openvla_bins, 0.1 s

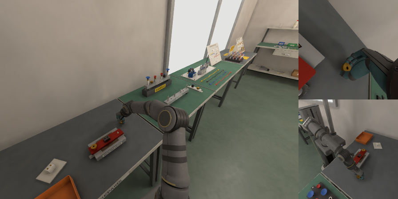R -193 156 821, 0 82 58, -70 -41 58, 21, tips 13 21 104, 18 54 105, 3 56 105. Base. Camera 626, 0 -82 -58

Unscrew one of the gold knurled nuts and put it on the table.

128 129 128 128 128 128 19 128 126 129 128 129 129 128 129 128 128 128 128
